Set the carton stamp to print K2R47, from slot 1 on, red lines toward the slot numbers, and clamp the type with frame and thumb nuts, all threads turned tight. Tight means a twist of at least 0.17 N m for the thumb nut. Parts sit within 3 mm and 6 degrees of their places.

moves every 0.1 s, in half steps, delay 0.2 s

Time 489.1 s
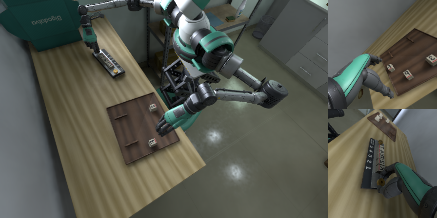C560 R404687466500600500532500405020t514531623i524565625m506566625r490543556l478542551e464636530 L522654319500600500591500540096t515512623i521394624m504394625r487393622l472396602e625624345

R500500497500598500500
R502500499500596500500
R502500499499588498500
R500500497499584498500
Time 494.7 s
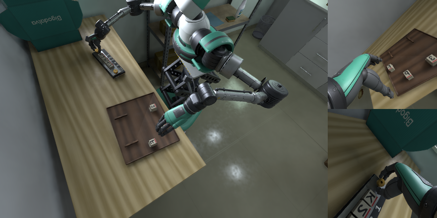C560 R404687465500600500417500555028t515525624i523569625m506569624r490542557l478541552e464643528 L522653319500600500591500540096t515512623i521394624m504394625r487393622l472396602e625624345

R501490502498404501500m500501500
R503494500498390501500r500499504l500500502
R501496502498390501500e540466560
R501496502498396501500r500500502l501500502
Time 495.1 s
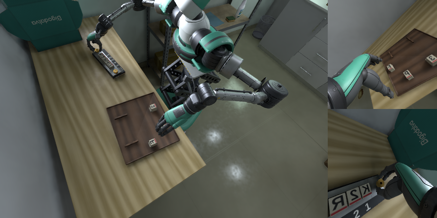C560 R404686465501600501400501502029t515525624i523569625m506569625r490540564l478540557e469640538 L522653319500600500591500540096t515512623i521394624m504394625r487393622l472396602e625624345

R498496501497402502500
R498498501496406501500
R498496501497408500500
R498498501498408501500
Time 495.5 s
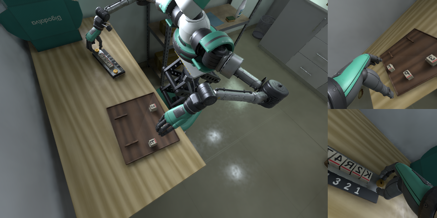C560 R405686466500600501427501432030t515525624i523569625m506570625r490540566l479540559e476635547 L523653319500600500591500540096t515512623i521394624m504394625r487393622l472396602e625624345

R499500498498406501500
R500500500498398501500
R500498500498388501500
R500500500500382503500e440502392
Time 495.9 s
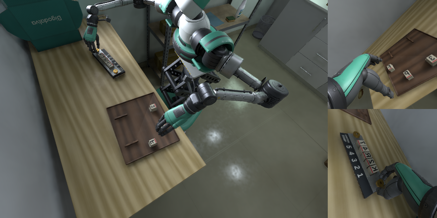C560 R404685466500600501489501401030t515525624i523569625m506570625r490540566l479540559e472637541 L522653319500600500591500540096t515512623i521394624m504394625r487393622l472396602e625624345

R499502498501382502500t500501500i500499500m500499500
R499502498501394502500t500505500i500495500m500496500
R502502499501416502500
R501502502503472500500t500501500i500499500m500498500
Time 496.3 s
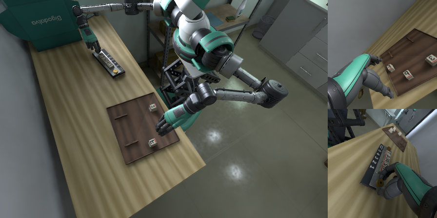C560 R404686466500600499568499427029t515525624i523568625m506569625r490540566l479540559e460639520 L522653319500600500591500540096t515512623i521394624m504394625r487393622l472396602e625624345

R501500502504536499500t500504499i500500499e509504541
R500502503504582499500t501511497i500497499m500497499r500500497l500500498
R501502504502606499500t502517495i499493498m500494497
R501498502500618500500r500500497l501500497
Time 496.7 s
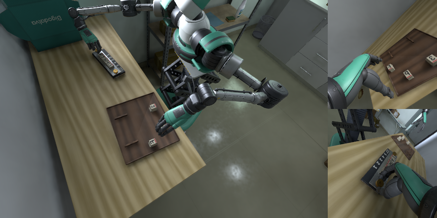C560 R404686465500600500571500429024t514527624i524565625m506566625r490540566l479540559e458637512 L522654319500600500591500540096t515512623i521394624m504394625r487393622l472396602e625624345

R503498500500620500500t503515496i499492498m500494498r500500497e559490614
R503498500499612498500r500500497l501501498
R502498499497602500500r500500497l500500498
R503498498498596501500r500500497l500500498
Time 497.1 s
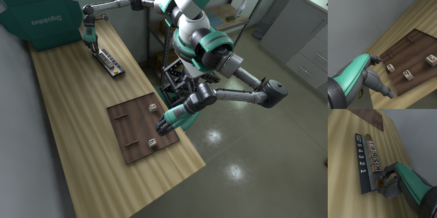C560 R404686466501600501493501400020t514530624i524565625m506565624r490540562l479540556e468639536 L522653319500600500591500540096t515512623i521394624m504394625r487393622l472396602e625624345

R503500498500594500500
R503500498500592500500i498492498r500501497l500501498
R502500496500596500500e499518496
R500502497501602502500
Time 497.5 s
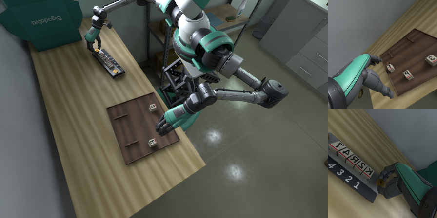C560 R404686466501600501429501429020t513530624i524565625m506565624r491540559l479540553e475635547 L522653319500600500591500540096t515512623i521394624m504394625r487393622l472396602e625624345

R500502497501610502500r499501499l500501499
R499502498501616502500
R499502498503608500500t502507498i499496499m500497499
R499500498503594500500t499500500i501500500m500500501r501499500l500499501
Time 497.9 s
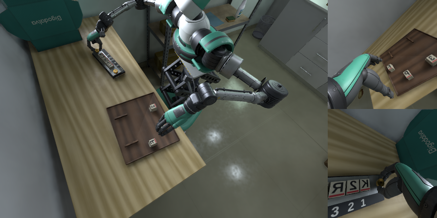C560 R404686466501600500400501499020t514530624i523565625m506565624r490541557l478541552e473640542 L523653319500600500591500540096t515512623i521394624m504394625r487393622l472396602e625624345

R499500498503566500500t500499500i500501500m500501500
R500500500501530502500t500499500i500502500m500502500
Rt501499500i499503500m500503500
Rt501499500m500502500
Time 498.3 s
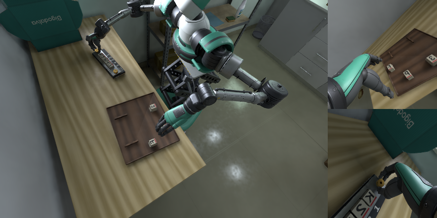C560 R404686465500600500416500555023t512528624i524566625m506566625r491541557l478541552e465646528 L522654319500600500591500540096t515512623i521394624m504394625r487393622l472396602e625624345

hold
R499500498500484500500
R499498498500452500500
R501496502500422500500t501499500r500499502l500500502
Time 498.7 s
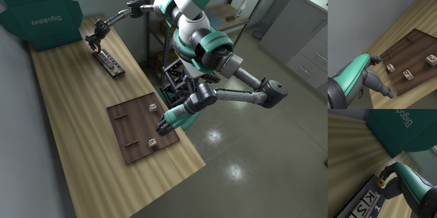C560 R404686465500600500416500554026t513527624i523568625m506568625r491541557l478541552e465646527 L522653319500600500591500540096t515512623i521394624m504394625r487393622l472396602e625624345

R502494503500398500500
R501494502498388501500t500499500
R500496500497392502500t500499500m500501500r499500502l501499503
R500496500497398502500i501501500r499501504l501498503
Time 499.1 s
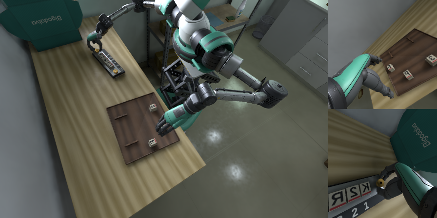C560 R404686466501600501400501495027t514526624i523568625m506568625r491540559l478541554e471643539 L522653319500600500591500540096t515512623i521394624m504394625r487393622l472396602e625624345

R500496500498402501500t501499500r499501504l501499504e511480517
R498496501497406500500r500500503
R498496501497408500500r500500502
R500498500498404501500r500500502l500500501
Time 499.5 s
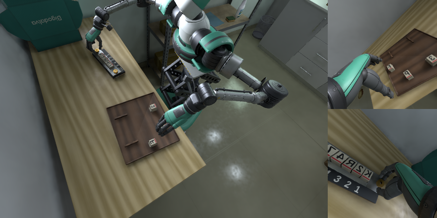C560 R404686466501600502431502428029t515525624i524569625m506569625r490540563l479539558e476638547 L522653319500600500591500540096t515512623i521394624m504394625r487393622l472396602e625624345

R499500498498400501500r500500502
R499500498498392501500r500500502
R500500500498384501500
R500500500500382503500
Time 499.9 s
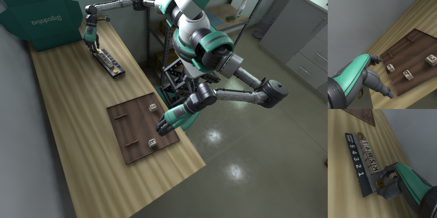C560 R404686466501600501496501400029t515525624i524569625m506569625r490540565l479539559e471641539 L522653319500600500591500540096t515512623i521394624m504394625r487393622l472396602e625624345

R500502500500386503500t500503500i500497500m500497500
R500504500501402502500t500504500i500496500m500496500
R500502500503434500500i500496500
R500500500503498500500t500499500i500501500m500501500e498490497
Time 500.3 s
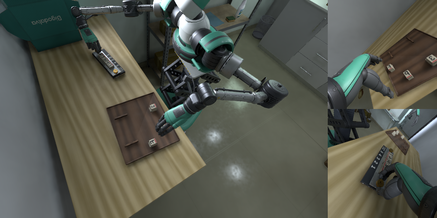C560 R404686466500600498573499431027t515526624i524568625m506567625r490540566l479539559e460641516 L522653319500600500591500540096t515512623i521394624m504394625r487393622l472396602e625624345

R500500503503558500500t500504499i499499500m500499500r500500499
R501500504503594500500t500511498i499496499m500496499r500500497l500500498
R500500503502612499500t502516496i499493498m500493498l501500497
R501498502502618499500r500500497e560506621
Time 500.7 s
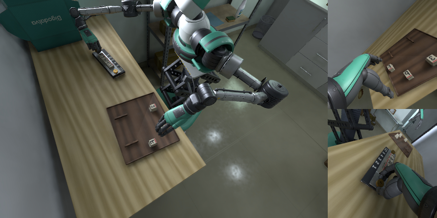C560 R404686466500600500565500424024t514527624i524566625m506565625r490540565l479539559e459639514 L522654319500600500591500540096t515512623i521394624m504394625r487393622l472396602e625624345

R503498500500618500500t502516496i499492498m499493498r500500497l501501497
R503498500497608500500t502515496r500500497
R503498500497600500500r500500497l500500498
R502500499500596500500t503515496m500493497r500500497l500500498
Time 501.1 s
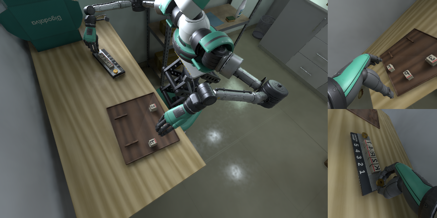C560 R404687466500600501485501401020t514529624i524565625m506564625r490540561l479540555e470641537 L522653319500600500591500540096t515512623i521394624m504394625r487393622l472396602e625624345

R502500499500592500500
R503500498500592500500r500501498l500501498e507508505
R503502498500600500500e496532485
R500502497501610502500
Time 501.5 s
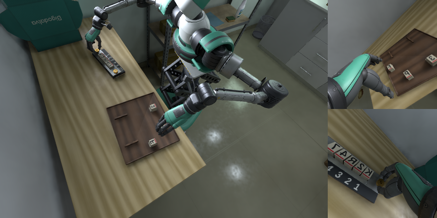C560 R404686466501600500425501434020t514530624i524565625m506564625r490540558l479540553e476638547 L522653319500600500591500540096t515512623i521394624m504394625r487393622l472396602e625624345

R500502497501616502500r499501499l500501499
R499500498501616502500t502511497i499494498m500495498
R499500498503602500500t501504499i500498499m500498499r500501500
R499502498503582500500t499500500i500501500m500501500r501499501l500499501
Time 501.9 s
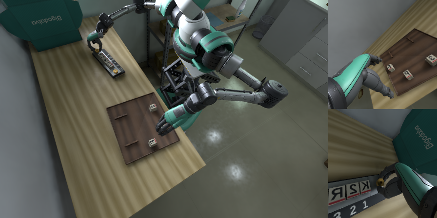C560 R404686466501600499400501510020t514529624i524565625m506564624r490541557l478541552e473645540 L523653319500600500591500540096t515512623i521394624m504394625r487393622l472396602e625624345

R499500498501548502500t500499500i500502500m500502500
R500500500501518502500t500499500i500502500m500502500
R498500501t501498500i500503500m500502500
Ri500502500
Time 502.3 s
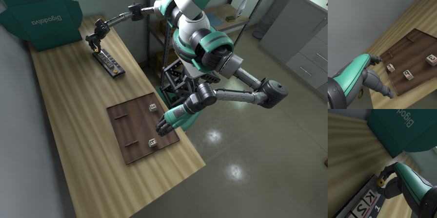C560 R404686465501600500417501555024t513527624i524567625m506566624r491540558l478541552e467651526 L522654319500600500591500540096t515512623i521394624m504394625r487393622l472396602e625624345

hold
hold
R500498500500468500500e509484531
R500496500500434500500
R501494502498406501500t501499500r500500502l500500502
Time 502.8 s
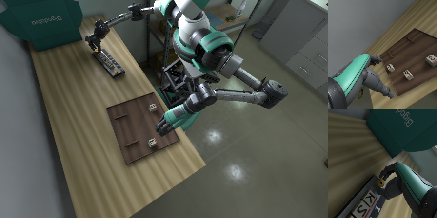C560 R404687466500600500417500556027t514526624i524569625m506568624r491540558l478540552e467651525 L522653319500600500591500540096t515512623i521394624m504394625r487393622l472396602e625624345

R501496502498390501500
R501496502498384501500m500501500
R502496499498386501500r499500502l500500502e527458550
R500494500497394502500m500501501
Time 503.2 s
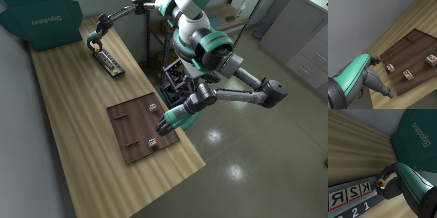C560 R404686466501600501400501495028t514525624i524569625m506568624r491540559l478540554e473645540 L522653319500600500591500540096t515512623i521394624m504394625r487393622l472396602e625624345

R498494501497402502500r499501504
R498496501497404502500r500501504l500500502
R498498501496404501500r500500504
R498498501497400500500r500500502
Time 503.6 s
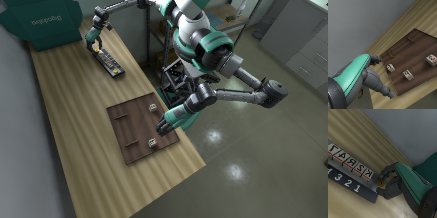C560 R405686466501600502434502425029t515525624i524569625m506569625r490540562l478540556e476640546 L522653319500600500591500540096t515512623i521394624m504394625r487393622l472396602e625624345

R498498501498392501500l501500501
R500500500500386503500r500500501
R500502500500382503500e442484390
R500504500501384502500t500502501i500499501m500497500l500499502
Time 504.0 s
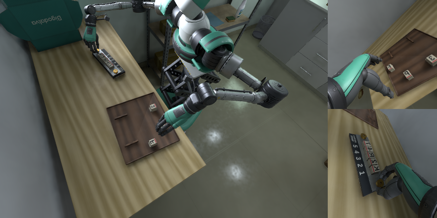C560 R404686466501600500503500400029t515525624i524569625m506569625r490541565l478540558e469644535 L522653319500600500591500540096t515512623i521394624m504394625r487393622l472396602e625624345

R500502500501398502500t500504501i500497501m500495500
R502502499503424500500t500505500i500496500
R500500500503486500500i500498499m500499499r500500499
R498500501503548500500t501509497i499497498m500497498r500500498l501500498e514514557
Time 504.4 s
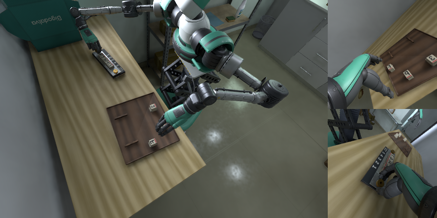C560 R404687466500600499576499435026t515526625i524568626m506566625r490540566l478539559e458640511 L522653319500600500591500540096t515512623i521394624m504394625r487393622l472396602e625624345

R501500504503590500500t501515495i499495498m500495497r500500497
R502500503502610499500t502517495i499493498m500494498r500500497l501500497
R501498502502618499500r500500497
R503498500500618500500t503515496m500494498r500500497l501500498e559492611
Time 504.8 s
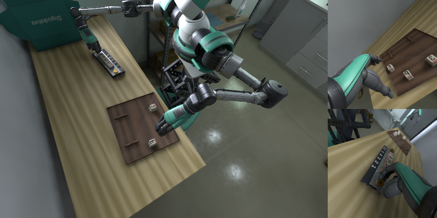C560 R404687466500600500560500420021t514529624i523565624m506564624r490540564l479539558e460641518 L522654319500600500592500540096t515512623i521394624m504394625r487393622l472396602e625624345

R503498500500612500500r500500497l501500498
R503498500497604500500r500500497l500500498
R503498498497598500500
R503500498500594500500r500501497l500500498
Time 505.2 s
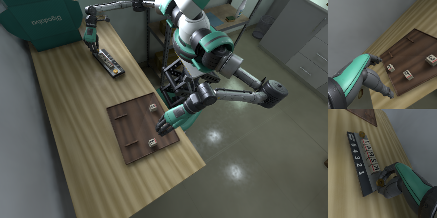C560 R404687466501600501480502402020t514530624i524565625m506564624r490540561l479539555e472641540 L522653319500600500591500540096t515512623i521394624m504394625r487393622l472396602e625624345

R503500498500594500500e509506508
R502500496500600500500e499532486
R500500497500610500500t504514496i499493498m499493498r499501498l500501499
R500502497501616502500
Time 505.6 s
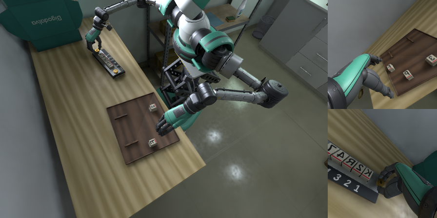C560 R404687466501600500421501439020t513530624i524565625m506564624r490541558l479540553e476639546 L522653319500600500591500540096t515512623i521394624m504394625r487393622l472396602e625624345

R499502498501616502500t503512497i499494499m500495498r500501499
R499500498503604500500t500505499i500498500m501499500r501500500
R499500498503586500500t499500500i500501500m501501500r501499501l500499501
R499500498501552502500t499499500i500502500m500502500r500499501
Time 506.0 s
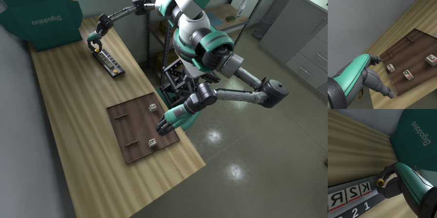C560 R404687466501600499402501518020t515529624i524565625m506563624r490542556l478540552e471648536 L523653319500600500591500540096t515512623i521394624m504394625r487393622l472396602e625624345

Rt500499500i500502500m500502500
R499500498501504502500t501499500i500502500m500502500
Rt501499500m500502500
R500498500500496500500i500499500
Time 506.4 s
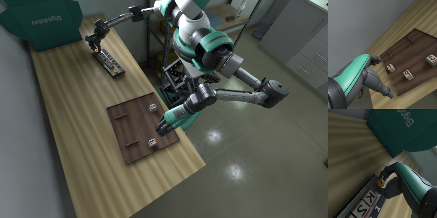C560 R404687466501600500417501556024t513527624i524567625m506565624r490541557l478540553e467652525 L522654319500600500591500540096t515512623i521394624m504394625r487393622l472396602e625624345

R500498500500472500500
R500496500500440500500t500498500i500499500r500500502l501500502
R501496502498410501500t501498500i500501500m500501501r500500504l501500504e529466579
R501496502498392501500
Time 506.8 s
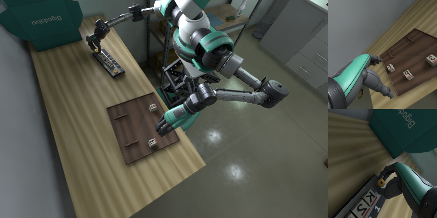C560 R404687465501600500412501548025t513526624i524567625m506567624r490541558l478540553e468652527 L522654319500600500591500540096t515512623i521394624m504394625r487393622l472396602e625624345

R503496500498386501500i500502501m500501501r500500504l500500504
R502494499497386502500m500501500r500500504l500500502e529460553
R500496500497394502500r500499503l500500502
R498496504497402502500r500500502
